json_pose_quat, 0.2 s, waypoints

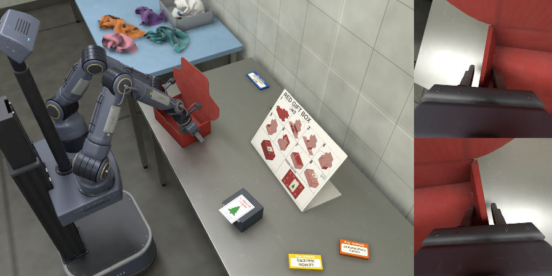R 557 -144 804, 40 -20 -90, 0 -98 22, 37. L 531 112 813, 37 26 -89, 19 -96 -20, 39. Base. Camera -3 -1283 2127, 32 61 -72, 87 -50 -3
{"right": {"position": [0.557, -0.144, 0.804], "rotation": [0.108, 0.973, 0.022, 0.201], "gripper": 0.037}, "left": {"position": [0.531, 0.112, 0.813], "rotation": [0.118, -0.970, -0.074, -0.198], "gripper": 0.039}, "base": [0.000, 0.000, 0.000]}

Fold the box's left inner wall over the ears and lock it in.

{"right": {"position": [0.557, -0.145, 0.796], "rotation": [0.106, 0.972, 0.020, 0.209]}, "left": {"position": [0.531, 0.120, 0.810], "rotation": [0.129, -0.969, -0.077, -0.198], "gripper": 0.037}, "base": [0.000, 0.000, 0.001]}
